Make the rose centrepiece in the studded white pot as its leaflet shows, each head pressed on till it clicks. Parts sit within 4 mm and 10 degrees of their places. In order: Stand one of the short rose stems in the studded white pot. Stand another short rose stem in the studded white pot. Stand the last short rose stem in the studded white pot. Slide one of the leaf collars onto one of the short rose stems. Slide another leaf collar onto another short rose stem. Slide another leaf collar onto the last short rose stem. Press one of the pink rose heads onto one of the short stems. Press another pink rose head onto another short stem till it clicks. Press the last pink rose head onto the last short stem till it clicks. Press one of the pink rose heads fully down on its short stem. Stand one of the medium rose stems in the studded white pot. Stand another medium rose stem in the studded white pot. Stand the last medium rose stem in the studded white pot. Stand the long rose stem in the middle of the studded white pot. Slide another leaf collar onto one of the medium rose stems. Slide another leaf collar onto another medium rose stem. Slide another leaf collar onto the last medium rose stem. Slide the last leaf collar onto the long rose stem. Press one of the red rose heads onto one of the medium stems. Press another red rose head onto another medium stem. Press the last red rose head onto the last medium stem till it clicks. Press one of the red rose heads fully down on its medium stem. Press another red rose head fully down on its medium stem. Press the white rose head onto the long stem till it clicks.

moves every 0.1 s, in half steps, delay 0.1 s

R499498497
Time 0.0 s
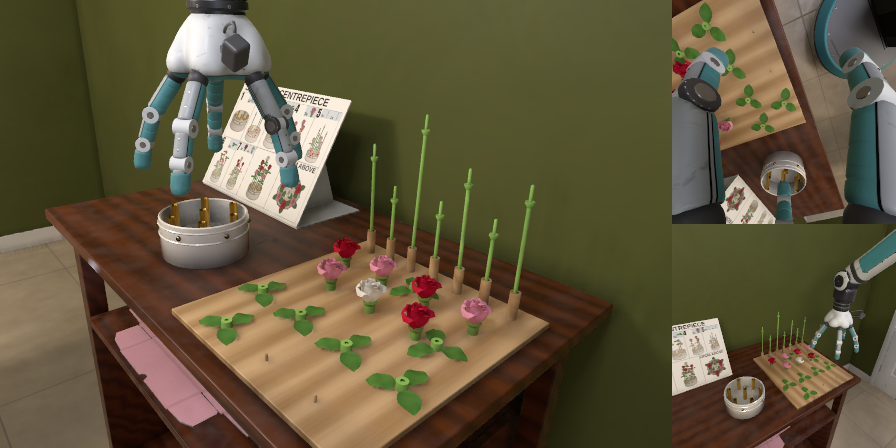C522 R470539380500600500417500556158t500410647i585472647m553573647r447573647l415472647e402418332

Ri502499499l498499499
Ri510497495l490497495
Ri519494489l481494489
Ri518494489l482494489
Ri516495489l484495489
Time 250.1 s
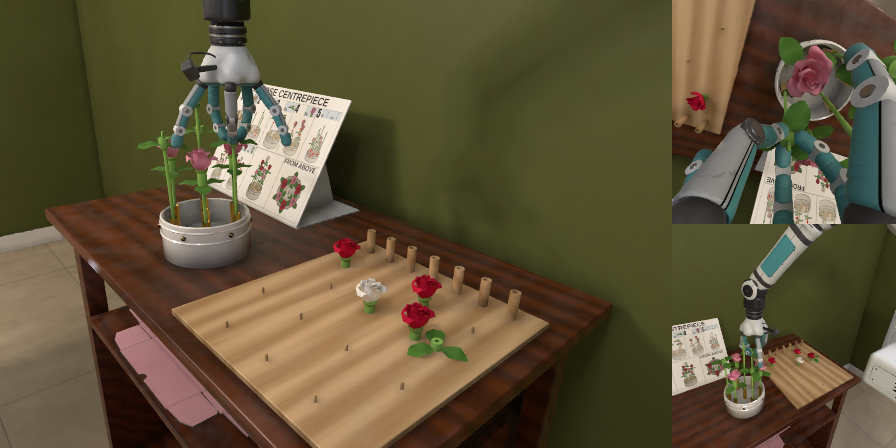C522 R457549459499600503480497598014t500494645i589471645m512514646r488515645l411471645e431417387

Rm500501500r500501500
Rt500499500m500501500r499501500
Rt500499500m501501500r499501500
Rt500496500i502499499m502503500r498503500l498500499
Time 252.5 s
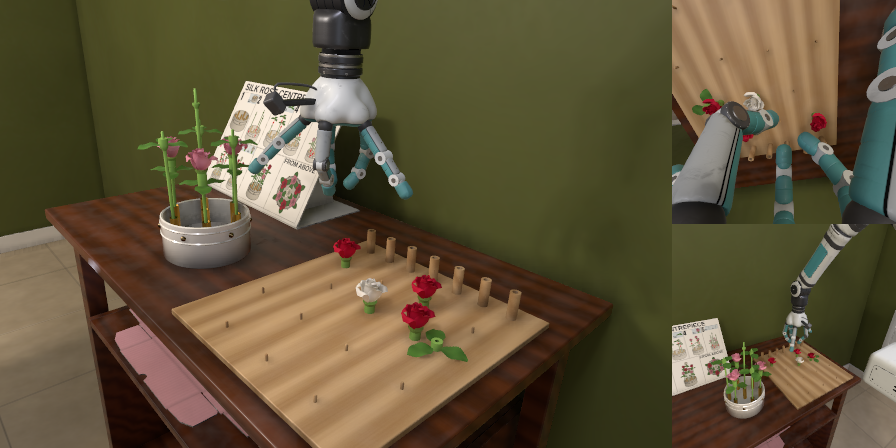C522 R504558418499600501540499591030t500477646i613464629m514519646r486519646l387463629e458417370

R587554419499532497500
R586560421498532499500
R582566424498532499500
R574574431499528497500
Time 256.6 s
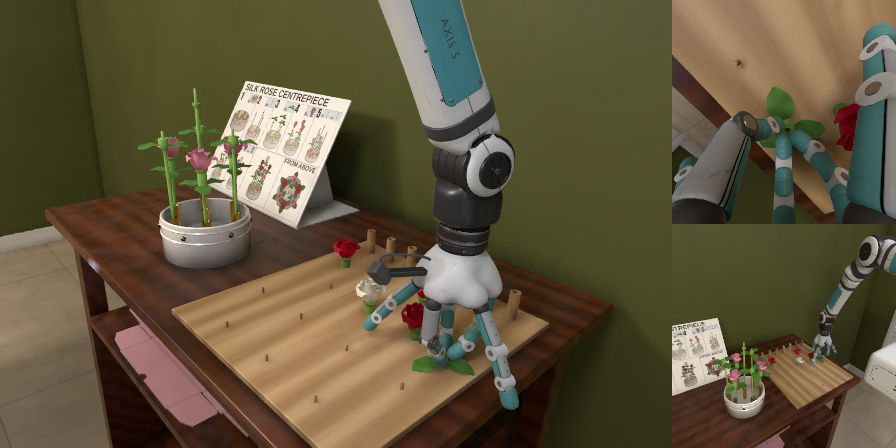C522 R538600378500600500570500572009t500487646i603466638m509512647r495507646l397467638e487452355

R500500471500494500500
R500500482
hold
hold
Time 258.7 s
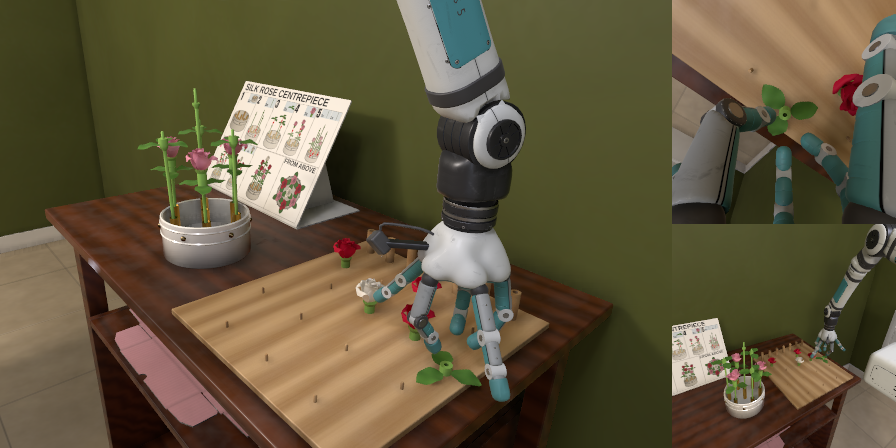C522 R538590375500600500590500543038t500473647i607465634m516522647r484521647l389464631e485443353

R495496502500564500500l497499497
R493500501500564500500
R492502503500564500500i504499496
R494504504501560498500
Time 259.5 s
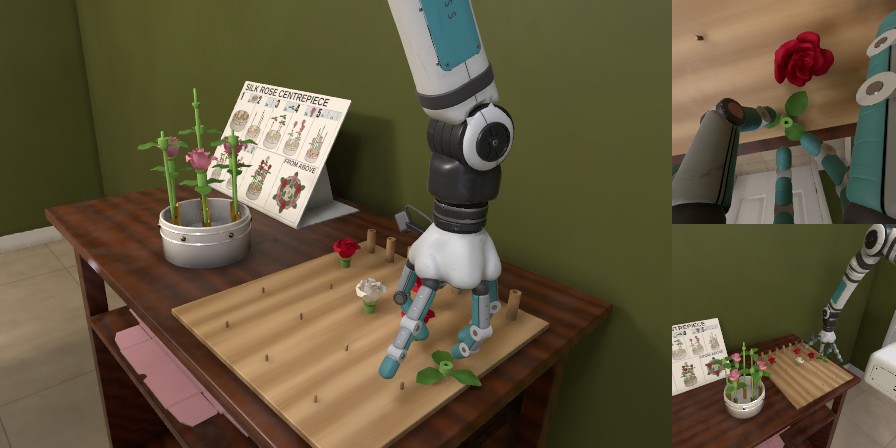C522 R536593376500600500588500452038t500473647i611464631m516522647r484521647l389464630e485445354

R498506499
hold
hold
hold
R498516499t500504500i502499498m498497500r503497500l499500499
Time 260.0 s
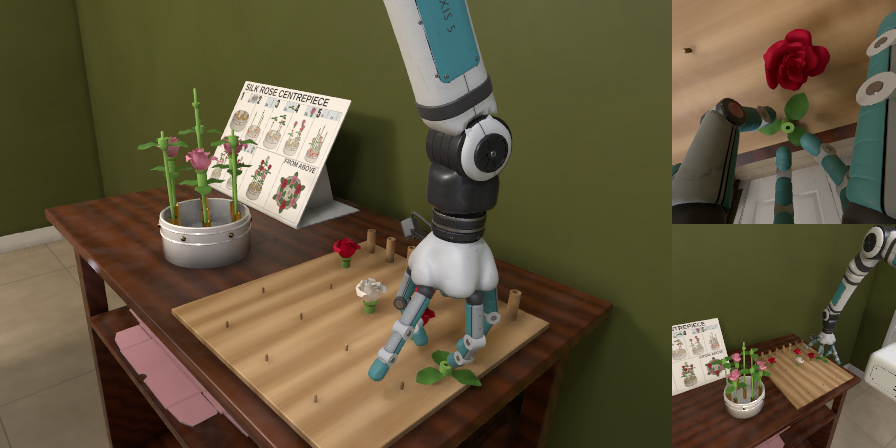C522 R536595376500600500585500448038t500473647i611464631m516522647r484521647l389464630e485446354

R496532498t500505500m497496500r503496500
R496530498t500505500m497496500r503495500
R498520499t500505500m497496500r503495500l498499498
Rt500505500m497496500r504495500
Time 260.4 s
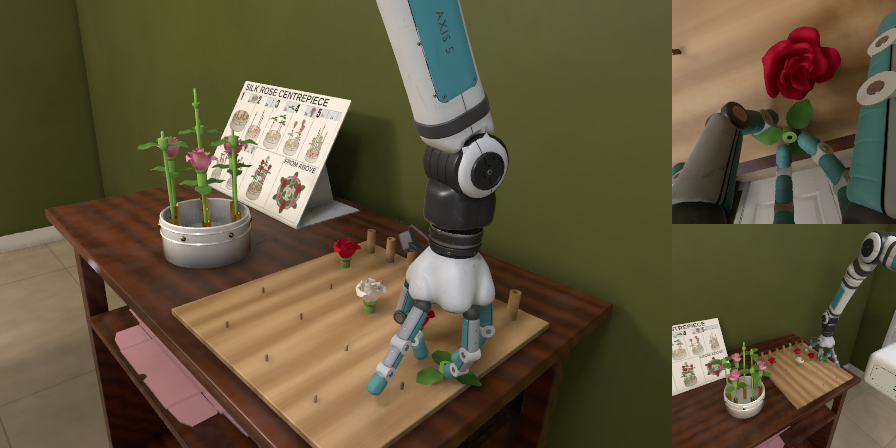C522 R535600376500600500585500448028t500478647i611464631m513518647r487517647l390464632e487451355

R498502499t500505500m497496500r504495500
Rt500506500m500501500r501500499
Rt500506500
Rt500506500
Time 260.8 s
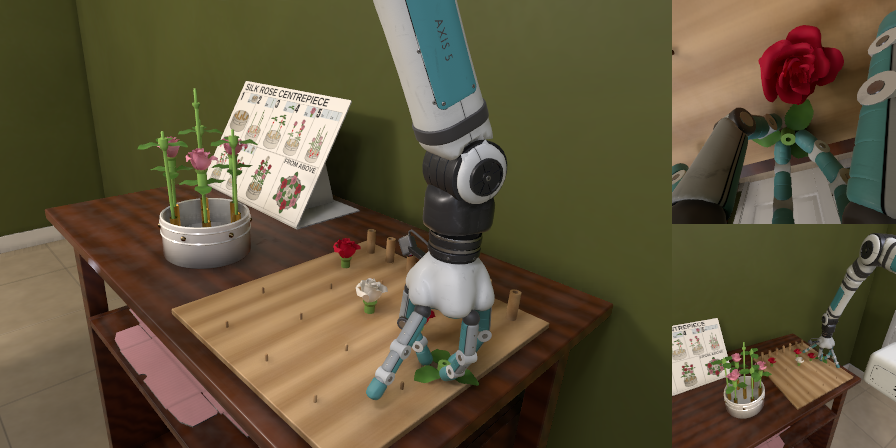C522 R535601376500600500585500448020t500485647i611464631m513515647r488514647l388464630e487451355

Rt500506500
R499500497t500506500m499501500
Rt500506500
Rt500502498m498499499r502499499
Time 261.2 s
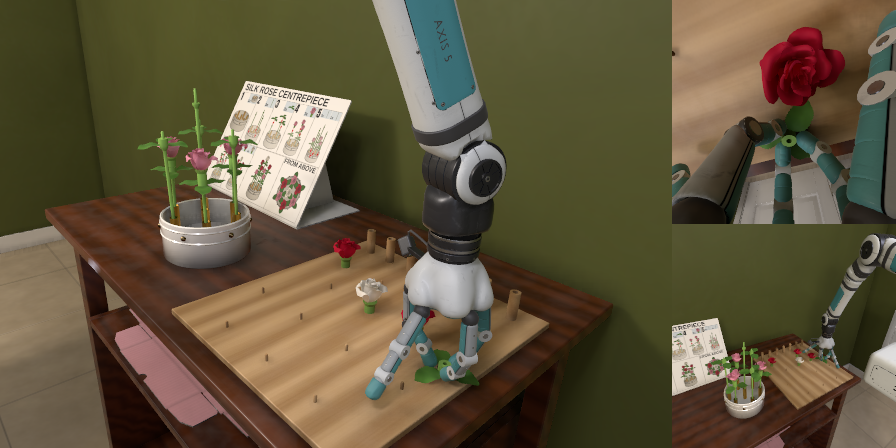C522 R535601376500600500585500448017t500492647i611464631m513517647r487516647l388464630e487451355

Rt500503497i500500499m496496498r504496498l501500501
Rt500506495i497501503m495494496r506493496l504501504
Ri494502505m495494497l507502506
Ri494502505l507503506
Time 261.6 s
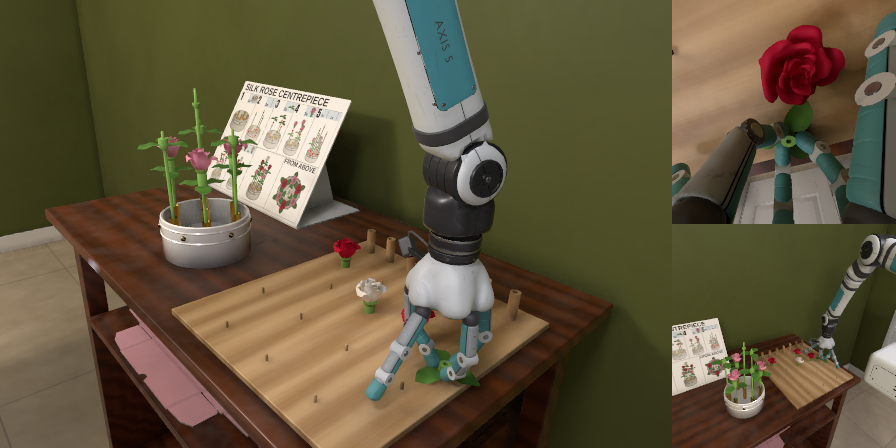C522 R536601376500600500585500448014t500494645i609465633m512515646r488515646l389464631e487451355

Ri494502504l506502505
Ri495502504m495496497l506502505
Ri496502503
R498498499i495502503
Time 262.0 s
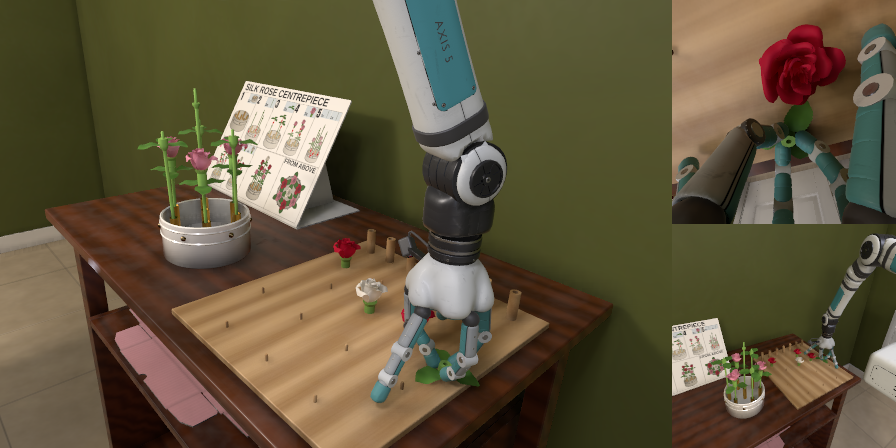C522 R535601376500600500585500448013t500494645i601467639m512515646r488514646l397467638e487451355

R498490499i498501501
R498484499i498500501
R500478500i496501502r506494496
R501474498
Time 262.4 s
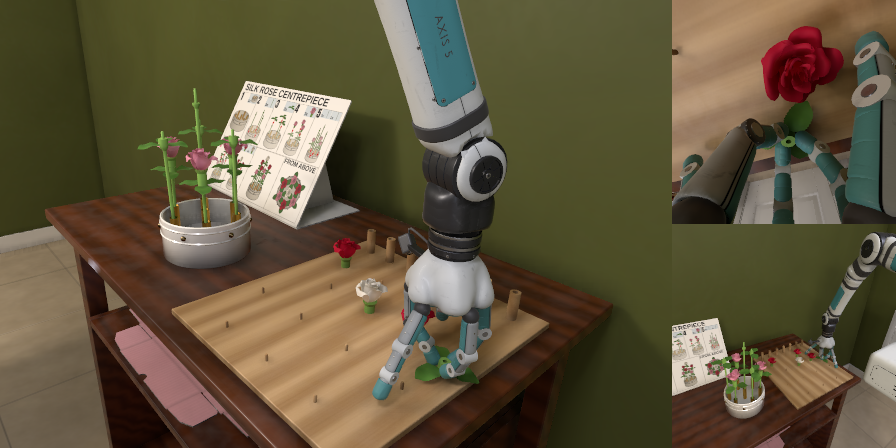C522 R535599376500600500585500448013t500494645i598468641m512515646r488514646l400467640e486449355

R498464499
R496450500500498500500t500505497i497501502m494496497
R490422507500496500500
R482400516500492500500
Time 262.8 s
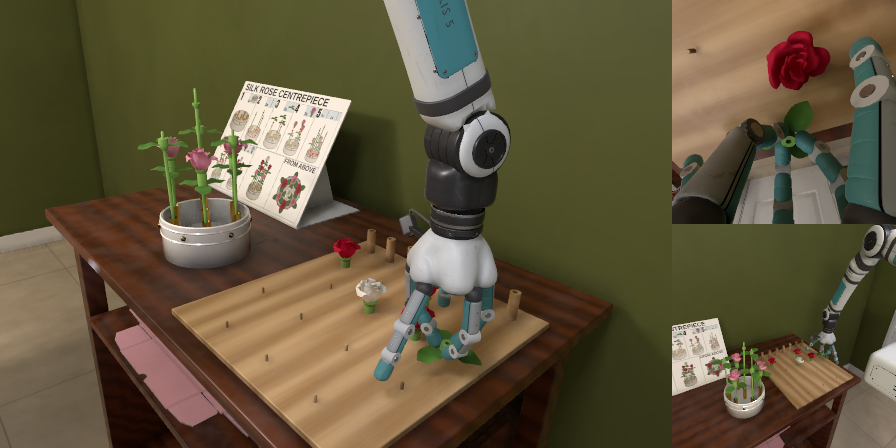C522 R535590376500600500586500449013t500494645i593470644m512515646r488514646l400467640e483439354

R468388527500488500500
R454390538500484500500
R441398550502478501500
R433408559502472501500t500504498i501500499
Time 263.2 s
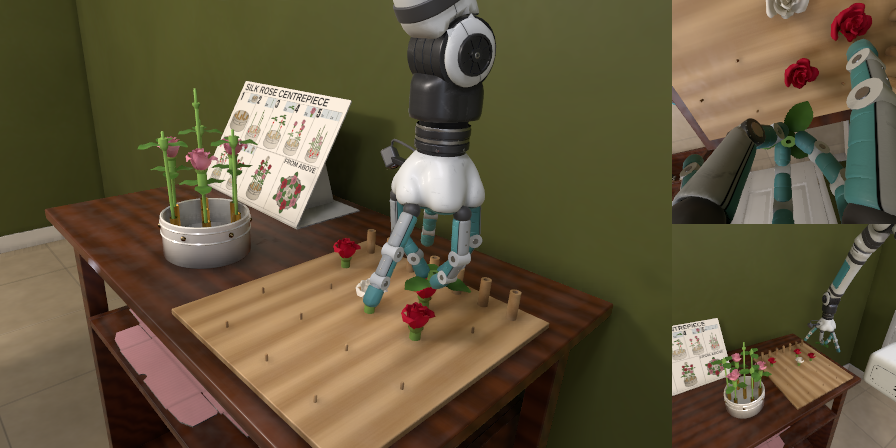C522 R527566384501600501591499458013t500494645i592470645m512515646r488514646l400467640e470419355

R423422565500470500500
R418432572500468500500
R413442576502466501500i498500501
R411450577502464501500
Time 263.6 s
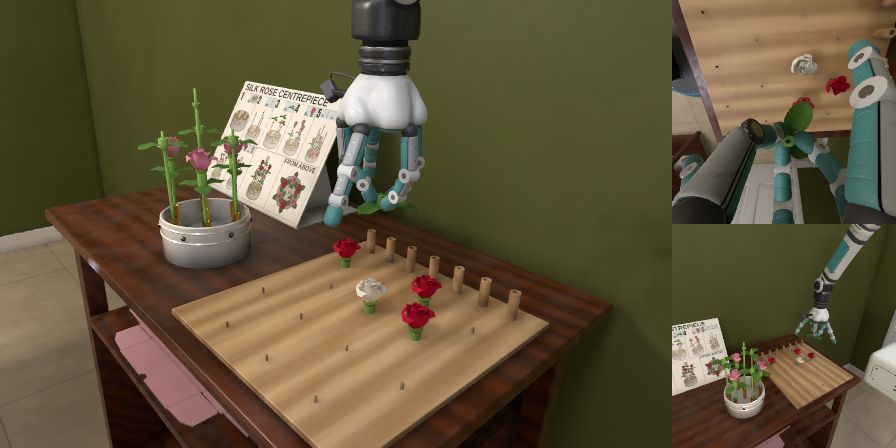C522 R512551397502600501597499478013t500494646i592470644m512515646r488514646l400467640e459409358

R410454579502464501500
R410454579502464501500
R408454578502464501500
R409454577502464501500
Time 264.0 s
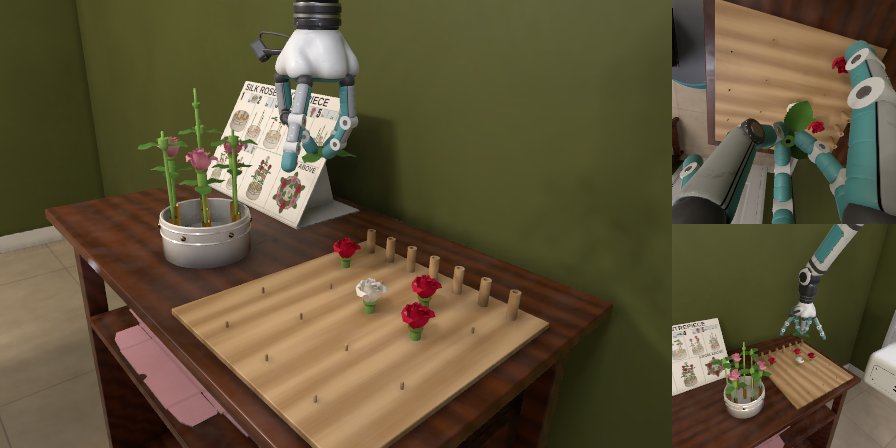C522 R492540415502600503600498506013t500494646i590470645m512515646r488514646l400467640e445402362

R411452577501464498500
R413452578501464498500
R410454579502464501500
R410456579502464501500
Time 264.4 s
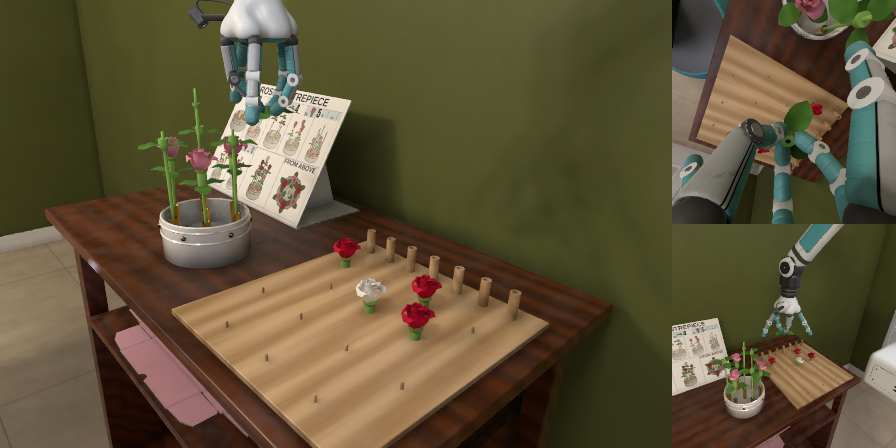C522 R472530433503600503594497533013t500494646i590470645m512515646r488514646l400467640e433399365

R408460578503464499500
R409464577503464499500
R415476573501466498500
R426492565501470498500
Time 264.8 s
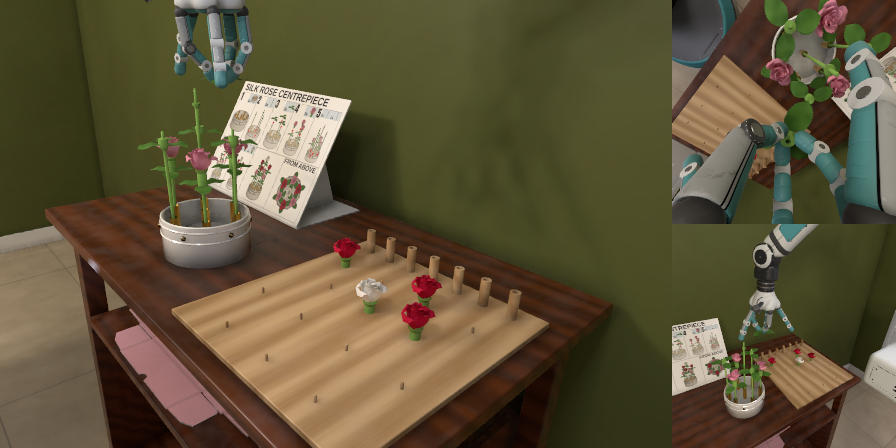C522 R451521451502600505581495558013t500494646i590470645m512515646r488514646l400467640e424399370

R448510544502478501500
R474520523502488501500
R490516507
hold
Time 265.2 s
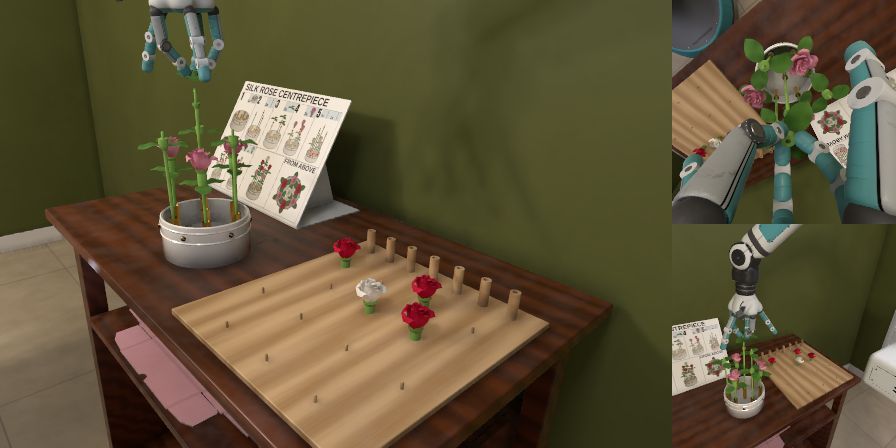C522 R439523462503600505570495571013t500494646i590470645m512515646r488514646l400467640e420403376

Rm495496497r507494495
hold
hold
hold
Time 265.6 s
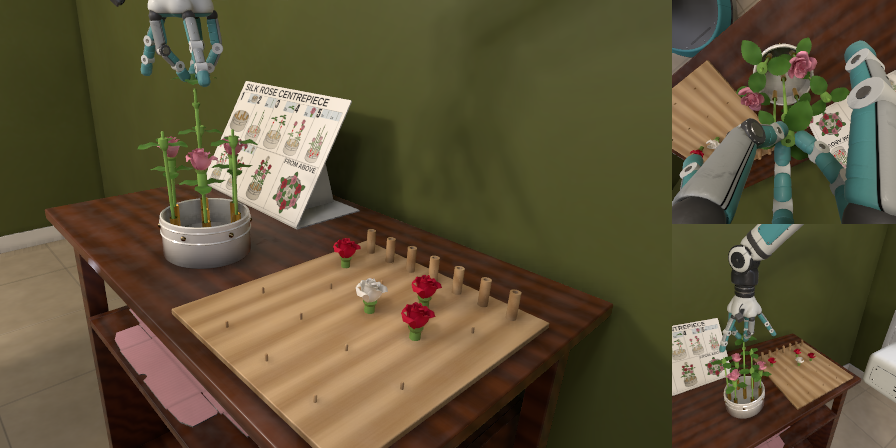C522 R439524462502600506570494571013t500494646i590470645m512514646r488513646l400467640e420403377

R502498496
hold
hold
R500496496
hold
